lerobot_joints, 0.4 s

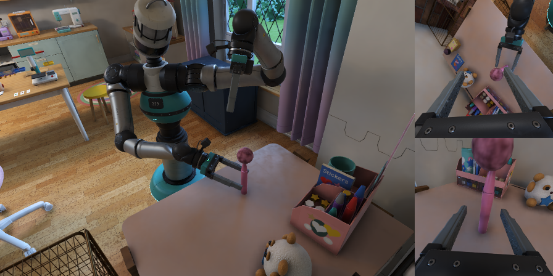R joints 47 -12 -77 77 -141 24 3, 334 388 65, 19 95 -25, 98 -19 2, 68. L joints -48 91 100 114 107 -107 128, 308 351 320, 49 -13 -86, -87 -16 -47, 80. Torso joints 34. Camera 890 441 645, -78 -22 -59, -22 97 -8
{"right_j1.pos": 47.1, "right_j2.pos": -12.2, "right_j3.pos": -76.9, "right_j4.pos": 77.3, "right_j5.pos": -140.8, "right_j6.pos": 23.5, "right_j7.pos": 3.3, "right_grip.pos": 85, "left_j1.pos": -47.5, "left_j2.pos": 91.0, "left_j3.pos": 100.0, "left_j4.pos": 114.2, "left_j5.pos": 107.0, "left_j6.pos": -107.0, "left_j7.pos": 128.4, "left_grip.pos": 100, "t1.pos": 33.6}

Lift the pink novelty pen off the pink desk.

{"right_j1.pos": 52.4, "right_j2.pos": -15.5, "right_j3.pos": -83.3, "right_j4.pos": 69.4, "right_j5.pos": -139.1, "right_j6.pos": 16.7, "right_j7.pos": 8.5, "right_grip.pos": 55, "left_j1.pos": -47.3, "left_j2.pos": 93.0, "left_j3.pos": 99.7, "left_j4.pos": 113.8, "left_j5.pos": 106.6, "left_j6.pos": -108.3, "left_j7.pos": 127.3, "left_grip.pos": 100, "t1.pos": 33.7}
